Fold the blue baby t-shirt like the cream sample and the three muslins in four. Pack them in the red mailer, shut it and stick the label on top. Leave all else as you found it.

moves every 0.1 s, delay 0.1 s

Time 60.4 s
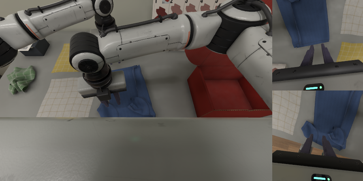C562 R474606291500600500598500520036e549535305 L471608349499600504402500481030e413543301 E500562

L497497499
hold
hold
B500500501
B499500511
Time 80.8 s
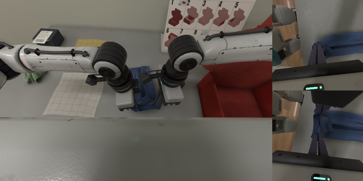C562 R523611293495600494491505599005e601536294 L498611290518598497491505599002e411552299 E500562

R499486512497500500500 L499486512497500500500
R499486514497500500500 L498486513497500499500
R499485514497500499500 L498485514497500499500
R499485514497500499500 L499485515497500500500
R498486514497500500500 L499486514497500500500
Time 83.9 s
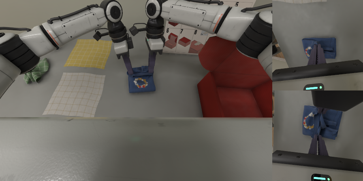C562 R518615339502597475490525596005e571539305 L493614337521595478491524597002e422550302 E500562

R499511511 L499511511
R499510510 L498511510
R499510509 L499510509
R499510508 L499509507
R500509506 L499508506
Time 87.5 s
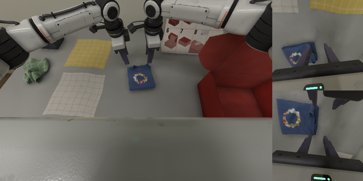C562 R517612358501599512490488599046e576533304 L486611357514598515487487598051e416545302 E500562

R507491478498500500505 L486489490498497502500
R507491475498500501500 L484489488498497502505
R508491472498500501500 L483489486498497501500
R510492468497500500500 L482489484498497501500e482493494
R512492465497500500504 L480490482498497502500e481491493
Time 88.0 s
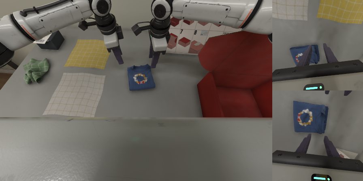C562 R520607347500599510490490599053e584531302 L478605352512599512482490598046e410543300 E500562

R512493462 L478490481498497502500
R513493459498500500500e525493488 L477490480498497501500
R514494456497500500500e524492487 L476490479498497501500
R515495454497500500503 L475490478497497501500
R516496452497500500500 L473491477497497501500
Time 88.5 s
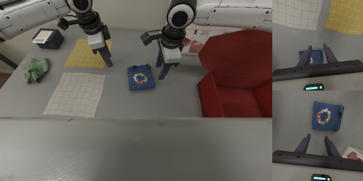C562 R528602323500600507490493599060e601526294 L465598340508599510476492597046e395538293 E500562

R515496454497500500500 L474492477498497502500
R509497470 L484495485
hold
hold
hold
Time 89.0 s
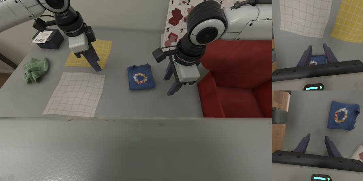C562 R533600308500600504490496599060e607526290 L456595333506599509473493596046e389537288 E500562

R487500506499501500495
R475499512499503500490
R469498514499503500500
R469497514499503500493e470496517
R470497514499503500500
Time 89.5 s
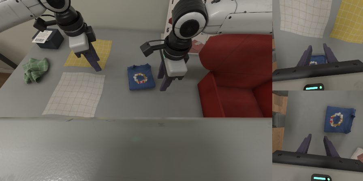C562 R523600312500600502494498600044e594526297 L456596333506599508473494596046e389537288 E500562

R470498514500503500495
R470498513500503501500 L499501500
R470497514500503501495
R470498514499503500500
R472498513499502500500
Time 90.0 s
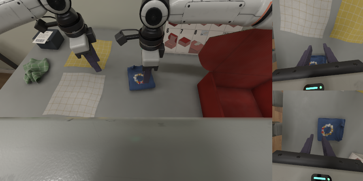C562 R508599319500600501499499600034e581526303 L456596333506599508473494596046e389538288 E500562

R483498508500501501500
hold
R500500500
hold
hold
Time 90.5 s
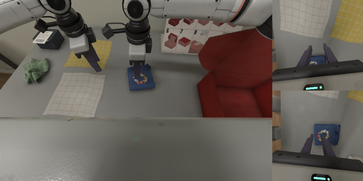C562 R500599323500600500501500600034e573527304 L456596333506599508473494596046e389538288 E500562

B500500504
B499500510
B498500518
B497500525
B496500532
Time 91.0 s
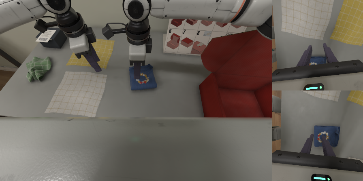C562 R500599323500600500501500600034e573527304 L456596333506599508473494596046e389538288 E500562

R499500500 B496500538
L499500499 B495500545
B495500551
B494499557
B493499562
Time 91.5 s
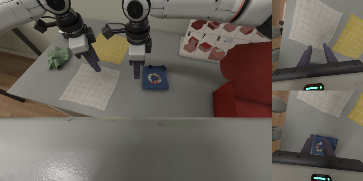C562 R500599323500600500501500600034e571527306 L456596333506599508473494596046e387538285 E500562

R500500500 B492499567
B492500571
L499500500 B492500574
B492500577
B492499580
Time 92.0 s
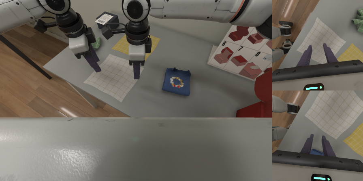C562 R500599323500600500501500600034e570527306 L456596333506599508473494596046e386538284 E500562

B491499582
B491499583
B491499584
B491499584
B491500583
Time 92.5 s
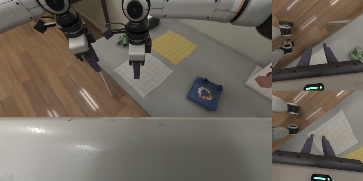C562 R500599323500600500501500600034e570527306 L456596333506599508473494596046e386538283 E500562

B491500581
B491499579
R500500500 B492499576
B492499573
B493500569
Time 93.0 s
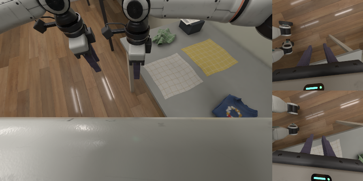C562 R500599323500600500501500600034e570527306 L456596333506599508473494596046e386538284 E500562

B493500565
B493500560
B494499555
B495499549
L501500500 B496500542
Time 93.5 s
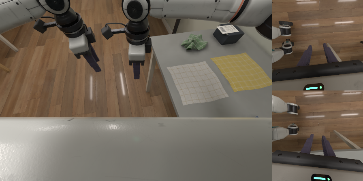C562 R500599323500600500501500600034e573527305 L456596333506599508473494596046e388538288 E500562

R501500500 B496500536
B497500529
B497500522
L501500501 B498500515
R501500500 L501500501 B499500507
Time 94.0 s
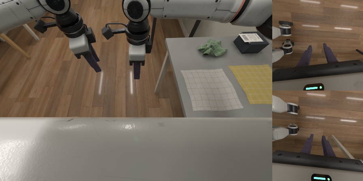C562 R500599323500600500501500600034e573527305 L456596333506599508473494596046e388538287 E500562

B504500502
B513500500
B525500500
B537500500
B548500500
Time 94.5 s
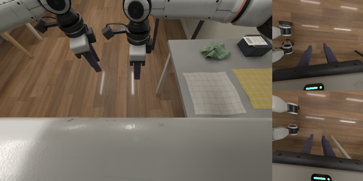C562 R500599323500600500501500600034e573527305 L456596333506599509473493596046e389538288 E500562

B556500500
B561500500
B563500500
B563500500
B560500500
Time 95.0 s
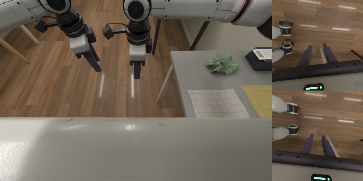C562 R500599323500600500501500600034e573527308 L456596333506599508473494596046e389538291 E500562

B555500500
B548500500
B539500500
B528500500
B515500500
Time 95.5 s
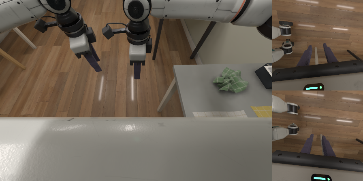C562 R500599322500600500501500600034e573527304 L456596333506600508473494596046e389538288 E500562

B504500499
B499500495
L500499499500500500500 B500500488
B501500481
B502500474
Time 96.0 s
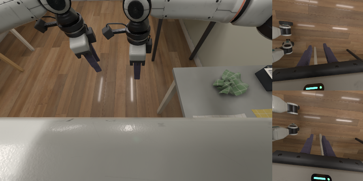C562 R500599323500600500501500600034e574527304 L456596333506599508473494596046e389538289 E500562

L501500500 B502500468
R501500500 B503500462
B503500456
B503500451
L501500500 B502500445
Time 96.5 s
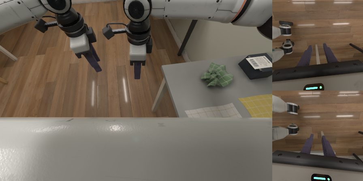C562 R500599323500600500501500600034e574527304 L457596333506600508473494596046e389538288 E500562

B503500440
R500500500500501500500 B503500436
B503500432
B503500427
B504500424
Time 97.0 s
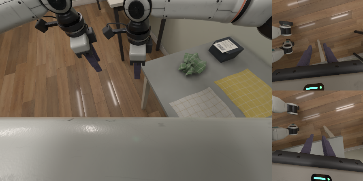C562 R500599323500600500502500600034e574527304 L457596333506600508473494596046e389538288 E500562

R501500500 B504499422
B504499420
L501500500 B504500418
B504500416
B504500415
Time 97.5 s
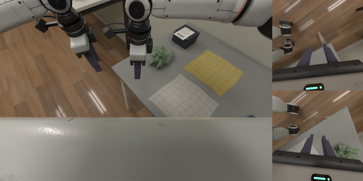C562 R500599323499600500502500600034e574527304 L457596333506600508473494596046e389538288 E500562

B504500416
B504500416
B504499417
B504499419
B504500421
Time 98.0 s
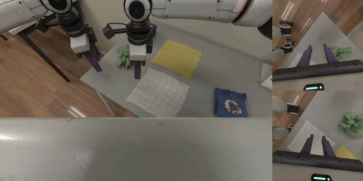C562 R501599323499600500502500600034e574527304 L457596333506600508473494596046e389538288 E500562

B504500423
B504500426
B503500430
B503500434
B503500438
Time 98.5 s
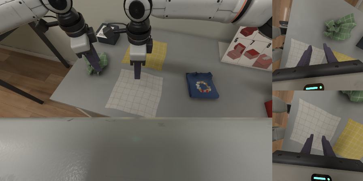C562 R500599323499600500502500600034e574527304 L457596333506600508473494596046e389538288 E500562

L499500500 B503500443
B503500449
B502499454
R499500500 B502499459
B502500466
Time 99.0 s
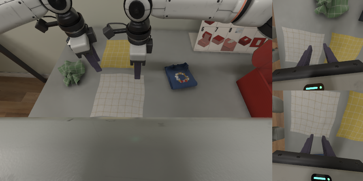C562 R501599323499600500502500600034e575527303 L457596333506600508473494596046e390538290 E500562

B501500472
L499500500 B501500479
B501500485
R499500500 L499500500 B500500492
hold
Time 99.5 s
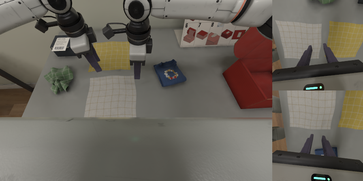C562 R500599323499600500502500600034e573527304 L457596333506600508473494596046e389538288 E500562

hold
hold
R500500500500499500500 L500500500
R500500500
hold
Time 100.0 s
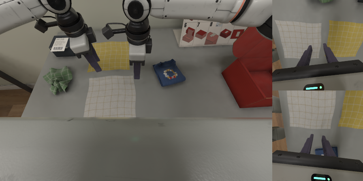C562 R500599323500600500501500600034e573527304 L456596333506600508473494596046e389538288 E500562

hold
R500498500 L500498500
R500492500e500492500 L500492500e500492500
R500483500e500483500 L500484500e500484500
R500478500e500479500 L500478500e500479500
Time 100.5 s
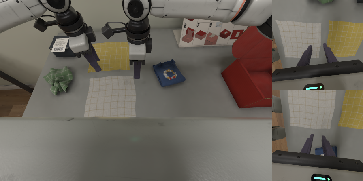C562 R500598323500600500501500600034e573528304 L456596333506600508473494596046e389539288 E500562

R500478500e500479500 L500477500e500478500
R500480500e500479500 L500480500e500479500
R500486500e500484500 L500487500e500484500
L500495500
L500499500
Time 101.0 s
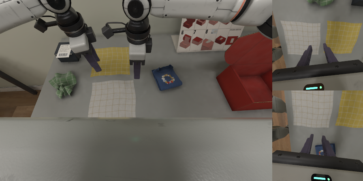C562 R500598323500600500501500600034e573527305 L456596333506600508473494596046e389538288 E500562

hold
hold
hold
R496512507500499500503 L491514500499502501497
R491525513 L482527501499503501495
R490530515500499500500 L479533501499504501505
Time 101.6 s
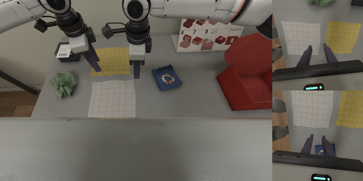C562 R499602325500600500501500600034e570530305 L454600333505600507475495597046e387540286 E500562

R490528515500499500497 L481530501499504501490
R492527514501499500500 L482528501499504502500
R492525512501498500493 L484527501499504501500
R493524511 L485527500499504501500
R493523510e489509499 L486525500499504502497
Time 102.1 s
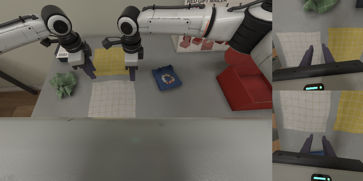C562 R494615331500600500498500600036e564537305 L445614333504600504482496598036e384544283 E500562

R494522510501499500500 L488523501499504502500
R495521508501498500500 L490522500499504501500
R496520506 L492521500499504501500
R497519505500499501500 L494520500499504501495
R498518504500499500503 L496518501499504501500
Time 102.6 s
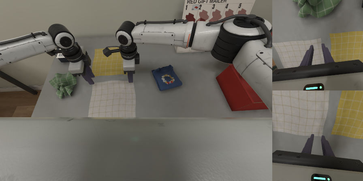C562 R491629336500600500496500600030e557545305 L438629333502600501490499600028e384550281 E500562

R499517502500499500500 L497517500499504502500
R499516501 L499516500
R500516500501499500495 L500516500
R500513500 L500514500
R500510500500500500500 L500511500
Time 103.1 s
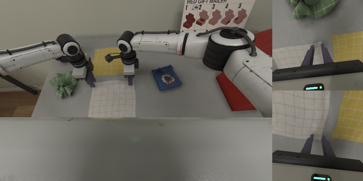C562 R491638337500600500494500600030e554550303 L437638333500600500495500600028e386553282 E500562

R500507500 L500507500
R500505500 L500504500
R500503500 L500503500e501498502
R500502500500500500496 L500502500500500500496
R500502499 L500502499
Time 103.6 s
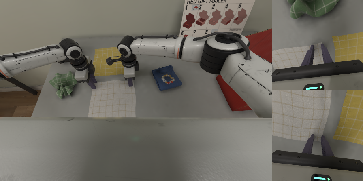C562 R491641337500600500494500600024e554551303 L437641334500600500495500600028e386553282 E500562

R500502498500500500495 L500502499500500500490
L500502498500500500490
R500502498500500500497 L500502498500500500497
R500502497 L500502498
R501502498500500500496 L500502498499500500497
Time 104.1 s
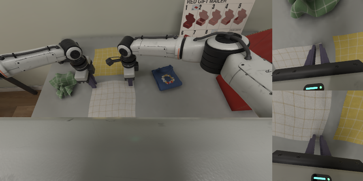C562 R491641337500600500494500600017e554551303 L437641333500600501495499600015e386553282 E500562

R501502498 L500502497
R501502498499500500497 L499502497500500500497
L499502497
R501502498500500500497 L500502498500500500497
R501502497 L500502497
